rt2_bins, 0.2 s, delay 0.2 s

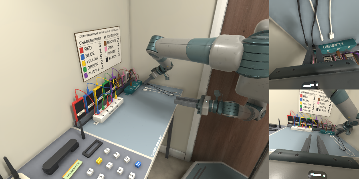R 372 132 113, 96 28 -10, 28 -96 1, 26. L 780 -50 34, 68 14 -72, -20 98 0, 14. Base. Camera 7 814 569, 64 -61 -46, -69 -72 -1

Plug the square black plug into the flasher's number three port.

0 128 128 128 128 128 128 204 117 135 165 121 147 169 255 128 128 128
